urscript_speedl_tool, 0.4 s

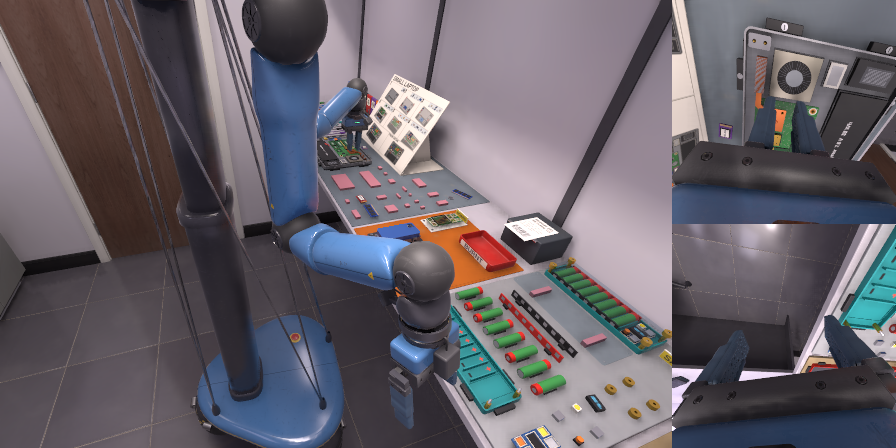R 155 513 270, 16 97 -20, 78 0 63, 94. L 87 552 1294, 0 100 0, -95 0 -32, 23. Base. Camera 602, 2 59 81, 100 -3 0

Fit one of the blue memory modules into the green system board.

speedl(in_tool([0.000, 0.000, 0.000, 0.00, 0.00, 0.00]), a=5) # right
rq_move(0) # right
speedl(in_tool([0.229, 0.051, 0.000, 0.00, 0.00, 0.00]), a=5) # left
rq_move(200) # left
set_base([0.000, 0.000, 0.000])
